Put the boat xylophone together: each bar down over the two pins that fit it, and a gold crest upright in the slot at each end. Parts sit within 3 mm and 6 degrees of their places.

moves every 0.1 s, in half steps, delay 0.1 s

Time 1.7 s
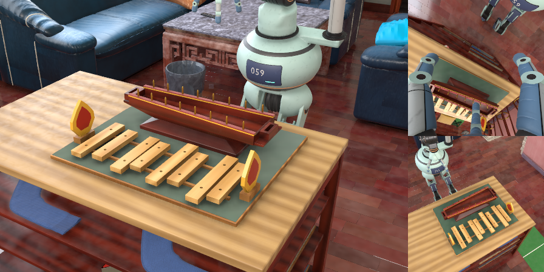C529 R513606643500600500587500451142t500418647i571541647m429541647e564509705

hold
B504501499
B515505498
B530509496
B543513494
B552515493
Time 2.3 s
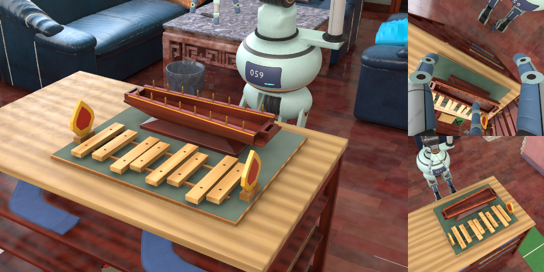C529 R511606636500600499586499450142t500418647i571541647m429541647e563509699

B555516493
B554515493
B548514494
B537511495
B523507497
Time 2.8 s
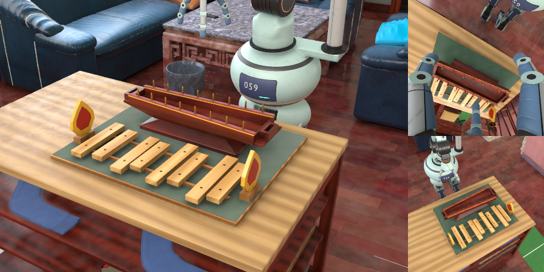C529 R501607606501600500585500447142t500418647i571541647m429541647e554509666

hold
hold
hold
hold
hold
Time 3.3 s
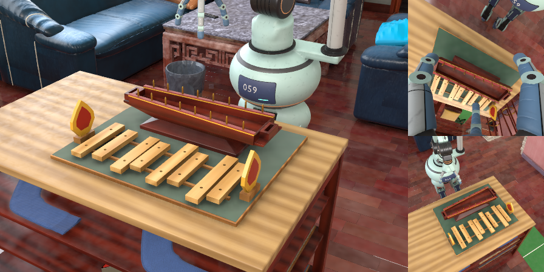C529 R501606605500600500585499447142t500418647i571541647m429541647e554509665

hold
hold
R500500500t500501500i499500500m501500500
R500502491t500512500i490494500m510494500
R502506480
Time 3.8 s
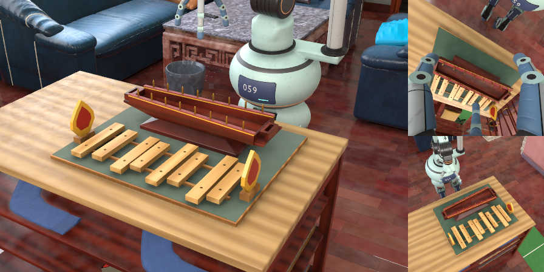C529 R501606604500600500585499447142t500421647i568540647m432540647e553509664

R504512465t500511500i491495500m509495500
R504516452t500507499i491495499m509495499
R505520438t500506500i491495500m509495500
R507522428498500499500t500505500i491495500m509495500
R508524422t500506500i490494500m510494500
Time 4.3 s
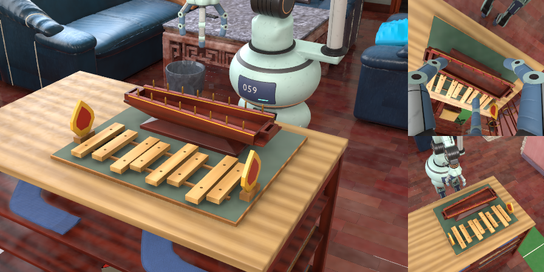C529 R502611590501600500585499447109t500436647i553531647m447531647e547512655

R509526420t500507500i490494500m510494500
R509526420498500499500t500508500i490494500m510494500
R508524422t500508500i490494500m510494500
R508524422498498499500t500508500i490494500m510494500
R508524424497498498500t500508500i490494500m510494500
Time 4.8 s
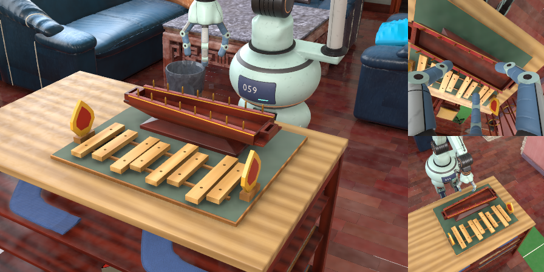C529 R504617569501600500585499448079t500447647i539522647m461522647e540518638

R508526424t500508500i491495500m509495500
R508526422t500511500i495497500m505497500
R508524422498500499500t500512500i496498500m504498500
R508524422t500508500i499499500m501499500
R508524422t500507498i488493496m512493496
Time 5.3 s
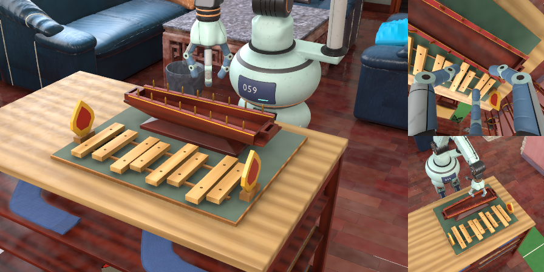C529 R506624548503600499585497448056t500462647i530517647m470517647e536528622

R508526422498500499500t500504500i499500500m501500500
R508526422t500508498i491495497m509495497
R507524423497498498500t500501501i505503502m495503502
R508524422i504502501m496502501
R508526422
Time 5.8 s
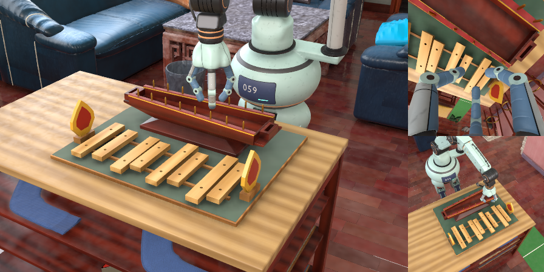C529 R508631526504600498586496449047t500467646i527515646m473515646e533544606

R507530423
R507534428
R506546437
R506560446
R504570461
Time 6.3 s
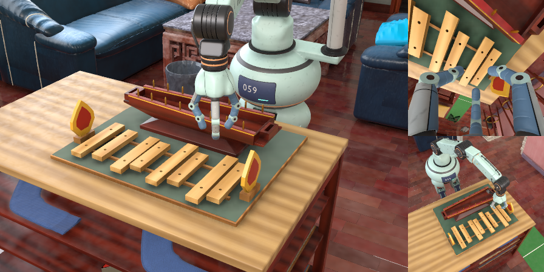C529 R510640509504600498586496449052t500466647i529517647m471517647e533562594

R501574478498500499500
R500568491
R501558498
R501540498
R500526500
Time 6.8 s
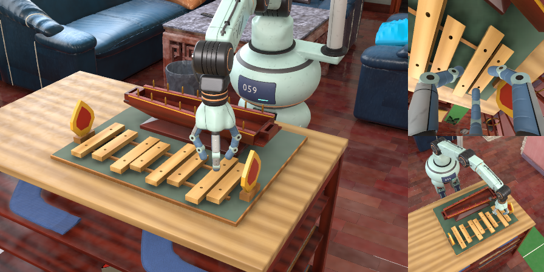C529 R510658505505600498586495449052t500466647i529517647m471517647e532578588

R500512500
hold
R500500500
hold
R501500498498500499500
R509502492496500495500
R519504483494500490500
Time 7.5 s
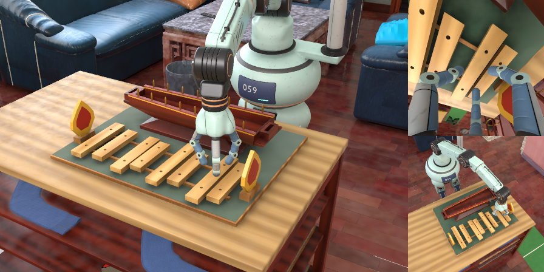C529 R511660505505600497586494449052t500466647i529517647m471517647e532578588

R524508477491500483500
R525512475489500482500
R519518483
R507518492498500496500
R497512501
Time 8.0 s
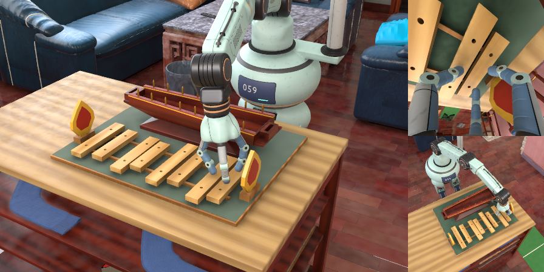C529 R516663500516598491585482450052t500466647i529517647m471517647e531584587

R493508505
R489508507
R486506508t500496501
R486504508t500494502
R487504506t500492502
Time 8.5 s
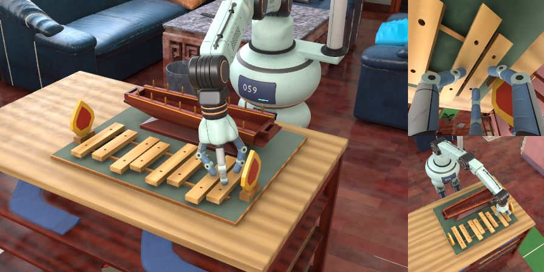C529 R515664501516598490585481450048t500471645i529517647m471517647e530582587

R491504504t500492502
Rt500491502
R496502502t500490502
R496498502t500489503
R496490502
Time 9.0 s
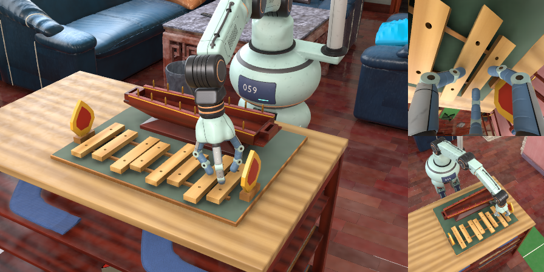C529 R513663501516598490584481450051t500467646i529517647m471517647e530581588

R498482503502500501500t500491502i501501500m499501500
R490484513507500511500t500498500
R483492522512500523500t500504499
R482496524514500524500t500506498
R486496520511500518500t500505499
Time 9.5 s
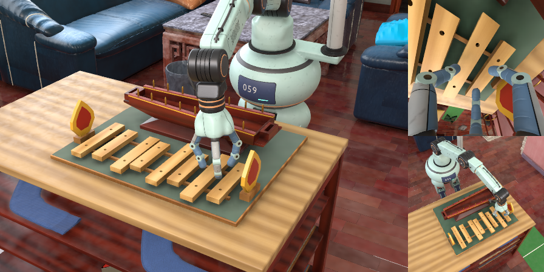C529 R511661504508600495586490449057t500460648i530517647m470517647e531578588

R492498509
R498500503502500504500
hold
R500500500
R500500500
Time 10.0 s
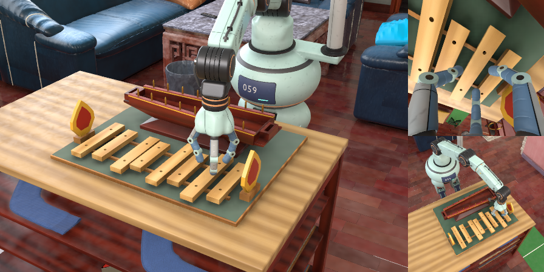C529 R509660507500600500586500449054t500464647i530518647m470518647e533577588

R500510500
R500520500
R500528500
R500530500t500501500
R500528500t500504499i495497499m505497499
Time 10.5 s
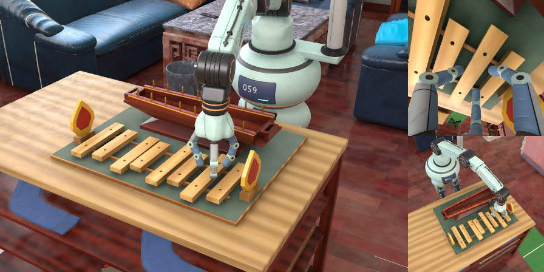C529 R509664507500600500586500449054t500464647i530518647m470518647e532579587

R500522500t500504500i497498500m503498500
R502514501t500504499i496497499m504497499
Rt500506499i493496498m507495498
Rt500509497i490494496m510494496
Rt500508498i492495497m508495497
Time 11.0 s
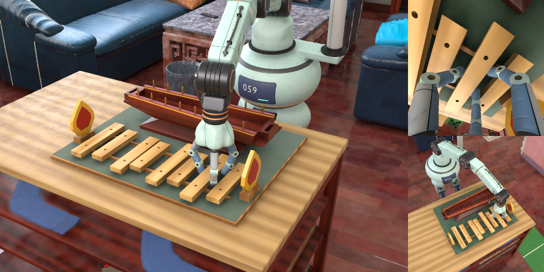C529 R509669507500600500586500449044t500468646i525515646m475515646e532581587

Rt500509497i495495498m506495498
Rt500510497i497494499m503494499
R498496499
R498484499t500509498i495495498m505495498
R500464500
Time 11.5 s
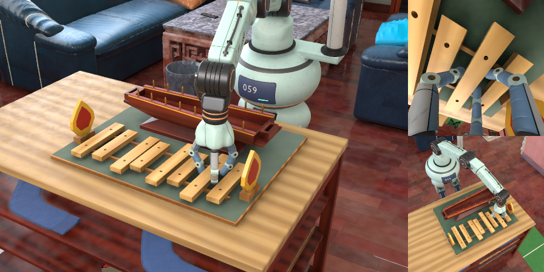C529 R509668507500600500586500449039t500469646i521515645m479515645e532581587

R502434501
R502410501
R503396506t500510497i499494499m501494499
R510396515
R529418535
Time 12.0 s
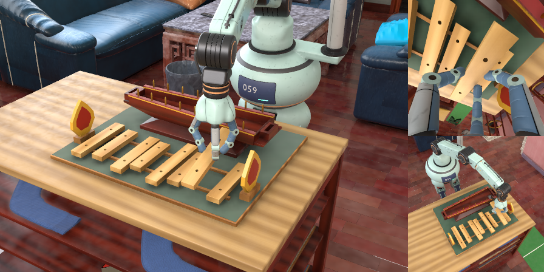C529 R509647508500600500586500449034t500470646i518515644m482513644e534568591

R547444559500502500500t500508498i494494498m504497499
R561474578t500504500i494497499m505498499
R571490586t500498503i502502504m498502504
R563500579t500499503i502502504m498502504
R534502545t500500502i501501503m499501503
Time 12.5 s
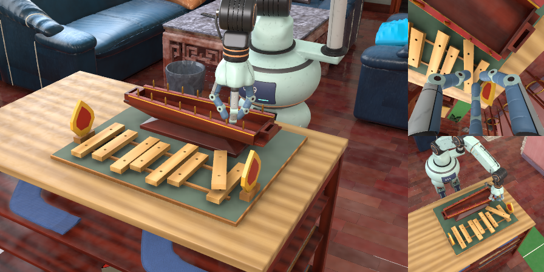C529 R524637526499600499585500448022t500479645i516509645m484509645e542540607

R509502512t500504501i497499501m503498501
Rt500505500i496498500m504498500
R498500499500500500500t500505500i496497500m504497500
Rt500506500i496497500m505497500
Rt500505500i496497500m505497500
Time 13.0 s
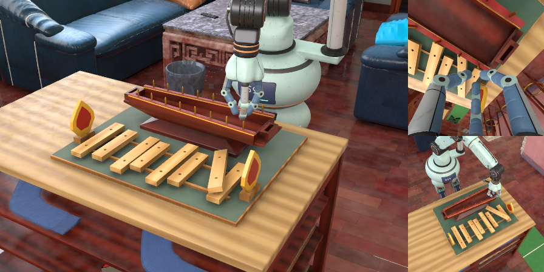C529 R526637529499600499585500448015t500484647i513508647m486508647e542539608

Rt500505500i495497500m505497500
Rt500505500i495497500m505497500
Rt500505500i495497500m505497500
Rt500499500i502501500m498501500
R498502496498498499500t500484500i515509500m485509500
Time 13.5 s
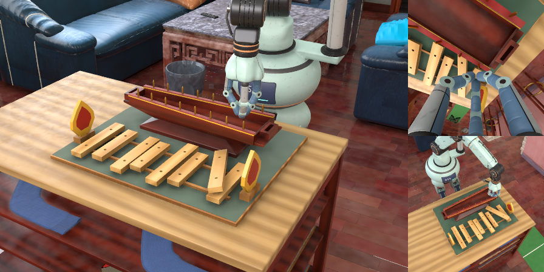C529 R526637529499600499585500448001t500491647i507504647m493504647e542539608

R492502491498496499500t500478499i523514499m477514499
R483500481498490496500t500477500i520512500
R476502473495484493500
R470504467490474490500
R466504462487468486500
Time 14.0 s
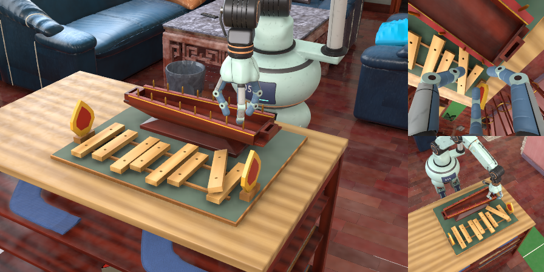C529 R523637525504600496590495457052t500466647i529517647m471517647e539543605

R466506462487466486500
R467512465487464486500
R470520467489468487500
R473530471490476490500
R479542476494486494500
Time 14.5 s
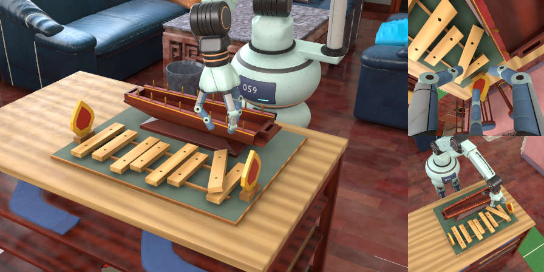C529 R514640515519598489597480487055t500464647i530518647m470518647e530555599

R484550479
R490552485
R494546494
R498534499
R500522500
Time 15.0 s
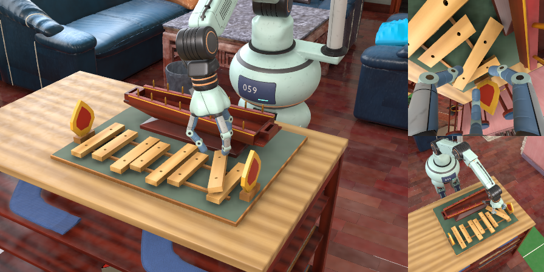C529 R511653511521597488597478491055t500464647i530518647m470518647e528564595

R500512500
hold
hold
hold
R503514499
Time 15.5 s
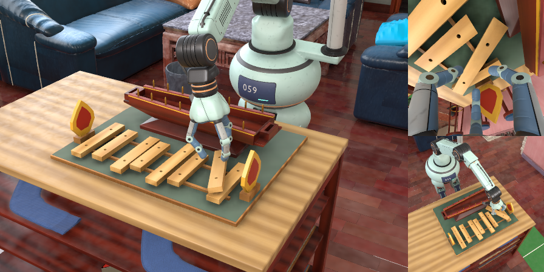C529 R511655511520597488597478491055t500464647i530518647m470518647e527564595

R506528497
R507538495
R507538495498500499500t500504500i497498500m503498500
R509536496t500505499i495497499m504497499
R506528497t500503500i497498500m503498500
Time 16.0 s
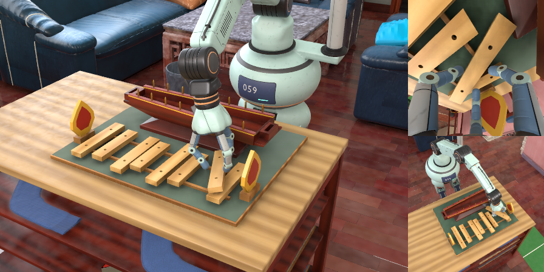C529 R513664510521597488597478491050t500467647i528516647m471517646e528569593

R504516498t500504499i496497499m504498499
Rt500501500i500499500m500500501
hold
Ri501500500
Ri496497500m504497500
hold
Rm505496500
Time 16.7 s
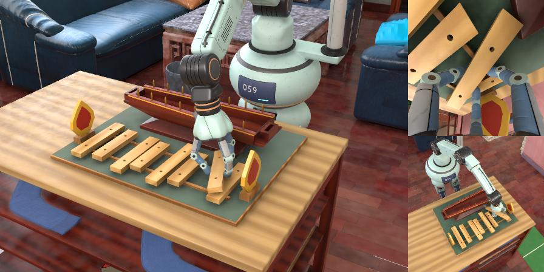C529 R513666510521597487597478491047t500468647i527516647m473516647e528570592

Ri495497500m500499500
Ri495496500
Rm499500499
Ri495495499
Ri494495499
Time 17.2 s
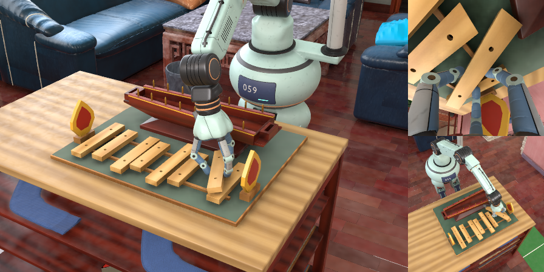C529 R513666510521597487597478491043t500467647i521514648m474515647e528570592

hold
Rt500503499i497496498m502498499
Rt500507498i494494496m506496498
Rt500511497i491492495m510494497
R500498500i490491495m510494497
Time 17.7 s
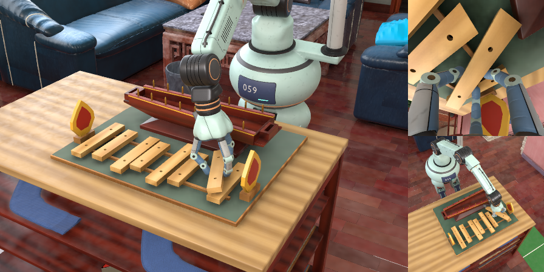C529 R513666510521597487597478491039t500467647i518513647m476514646e528570592

R500486500t500512497i492491496m507495498
R500468500t500511496i495490496m503495498
R500442500t500511497i493492496m504495498
R502416501
R502400501
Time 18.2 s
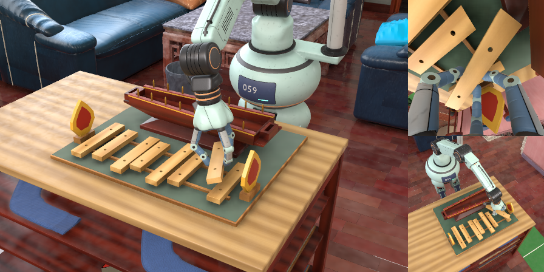C529 R514654510521597487597478491033t500468647i513513645m482513644e529564594

R502398501502502501500
R504410505503506502500
R510430515506514506500i497491496
R526458535508522509500
R544482557510526510500
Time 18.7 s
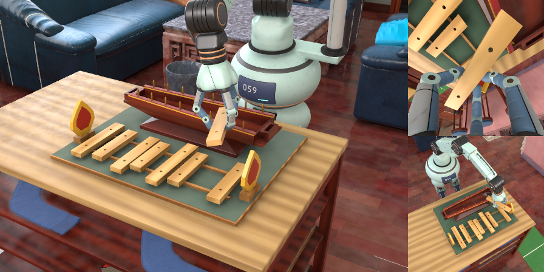C529 R516634514516598489597483481032t500467647i512512645m483513644e533551600

R558494572512530511500
R562498581513534514500
R563498584513534514500
R559500577512530511500
R548508562509520508500i498491498m502495498
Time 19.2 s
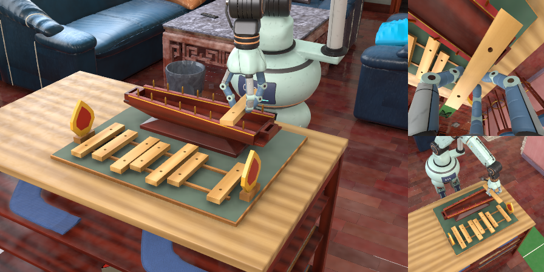C529 R530633533503600496589495455032t500467647i512512644m483513644e543535611

R534520542507512504500
R516528521
R505530507i495492497m502496499
R501520503
hold
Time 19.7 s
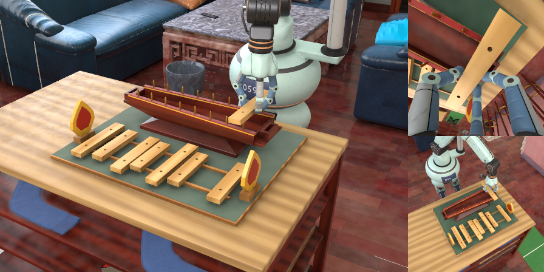C529 R536639541500600500585500448032t500467647i513512645m483513644e546531615

hold
hold
R502502501502498501500
R503504502502496504500
R502504504
R502506504
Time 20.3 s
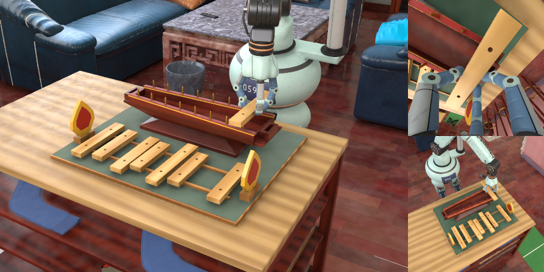C529 R537640541499600501586502449032t500467647i512512645m483513644e547532614

R502512501
R500518500
R500522500
R500522500
R500522500
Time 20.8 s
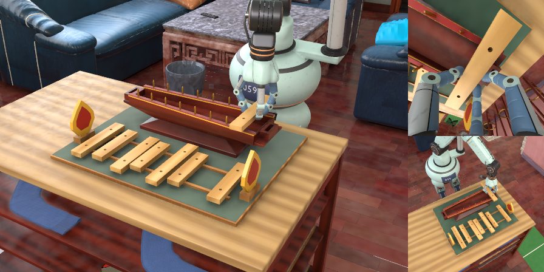C529 R537644542499600501586502449032t500467647i512512645m483513644e547533612

R500520500
R500512500
hold
hold
R499500502t500506498i498496498m501498499
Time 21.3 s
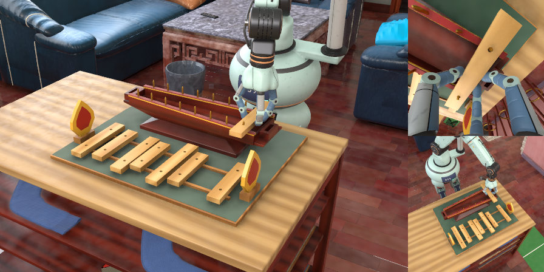C529 R537648542498600501586502449032t500467647i512512645m483513644e547534611

Rt500499500i500499500m501500500
R497500501t500498500i502501500m498501500
Rt500496500i504502500m496502500
Rt500495500i513505501m491504501
Ri517505501m489504502
Rt500501500i514503502m491502502
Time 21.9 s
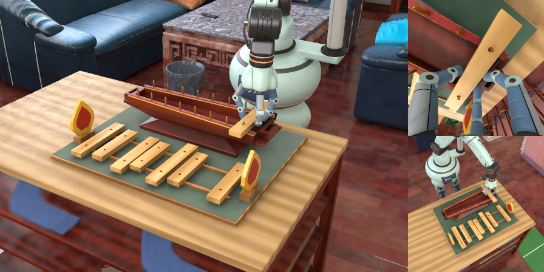C529 R537648542498600501586502449040t500463647i516515645m480515644e546534611

R500496500t500504499i507501500
R500486500i502500500
R501472498
R497460489501500498500m499501500
R491454476500500496500
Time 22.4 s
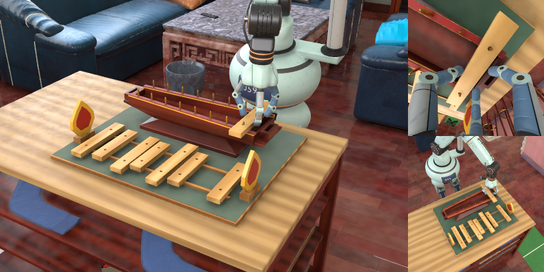C529 R537643542499600501586502449052t500465646i529518646m471517646e547533613

R478468450500500496500
R470486428501500494500
R464498413499500493500
R463502408499500493500
R461510407499500493500
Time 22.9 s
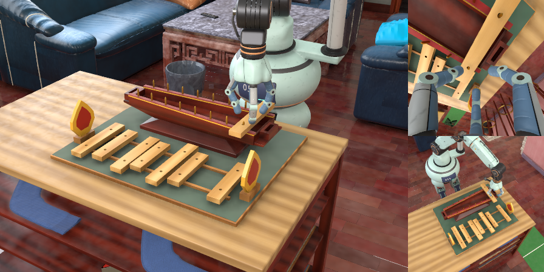C529 R530637524504600501586497449053t500465646i529518646m470518646e542546601

R464522410498500495500
R470544428498502496500
R480566447
R488580468498500499500
R496578486
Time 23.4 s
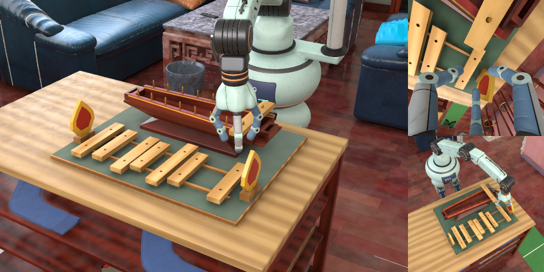C529 R522649505509600502586493449053t500465646i529518646m470518646e537575587

R499560497
R500540500
R500520500
hold
hold
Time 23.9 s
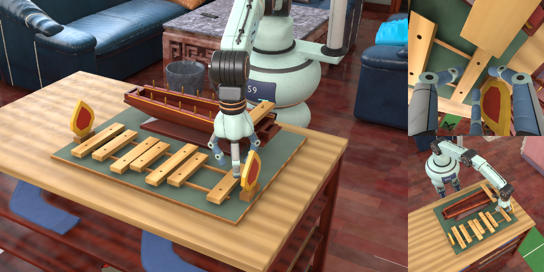C529 R522661504509600501586493449053t500465646i529518646m470518646e536579586

R503508499500498500500t500499500i501500500m499500500
R504518500
R504526500500498500500
R503528499t500504500i498498500m503498500
R501528498t500503499i497498499m504498499
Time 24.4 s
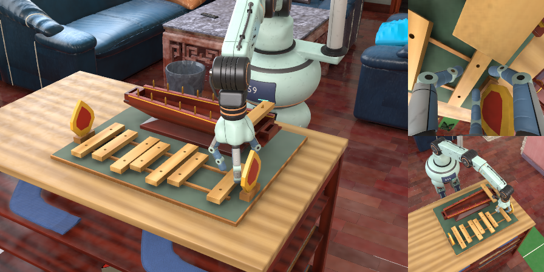C529 R523666505509600501586493450054t500465646i530518646m470517646e537582586

R500522500t500504500i498498500m503498500
R500512500i497498500m503498500
Rt500505499i493496498m507496498
Rt500508498i490494497m510494497
hold
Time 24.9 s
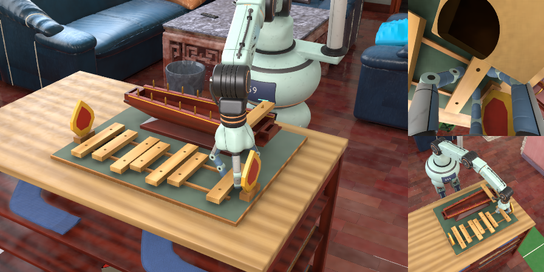C529 R523669504509600501586493450042t500468646i524515645m477515645e537583585

Rt500509498m506494498
Rt500510497i497495499m503494498
R500498500i498494499
R500486500m502493499
R500468500
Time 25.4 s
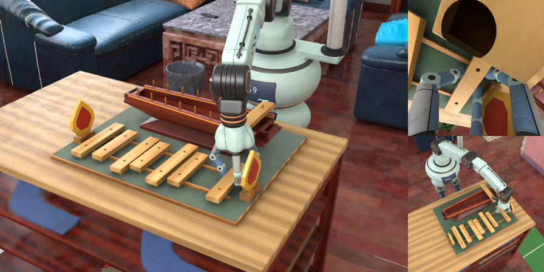C529 R523668504509600501586493450039t500469646i521514645m479515645e537583585

R500438500i499493499m501492499
R500416500
R500402500t500509497i495495498m505495497
R500400504502500501500
R494414519
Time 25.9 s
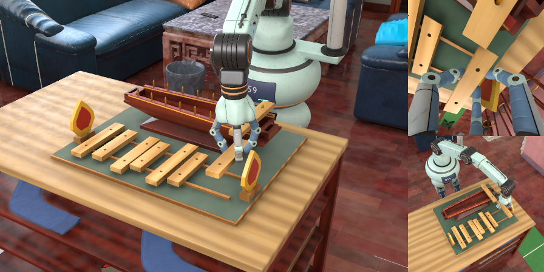C529 R523646505508600501586493450038t500469646i520514645m480514645e537573588

R485438538
R475466564501502503500
R468488588
R463496601i498494499m502494499
R462498603
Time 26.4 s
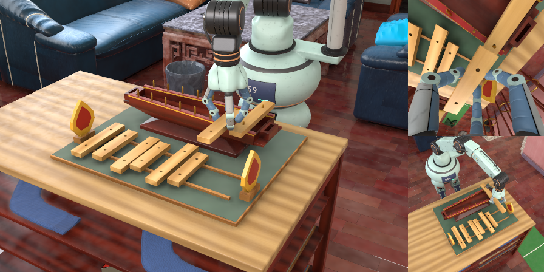C529 R517637520507600501586495449037t500469646i519514644m481514644e536553598

R462500603502500501500
R462500603503500502500
R462500603503502502500
R462500603
R462500603
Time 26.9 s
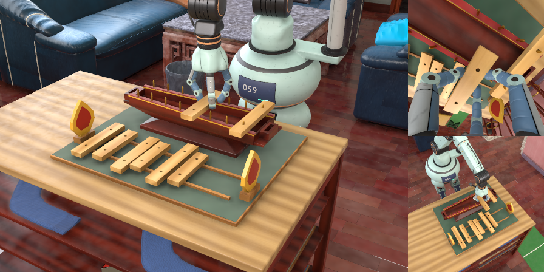C529 R507637548506600502586496448037t500469646i519514645m480514645e533534615

R463498601503500502500
R467498590i499493498
R474502575
R482510547
R491516525m501493498
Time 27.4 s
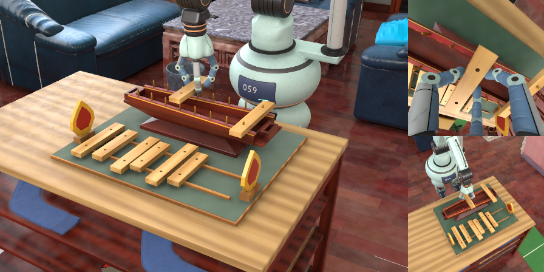C529 R498638573505600503585497448037t500468646i520514644m481514645e532524630

R495512509
hold
R500500500
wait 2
R502504497
R503510495
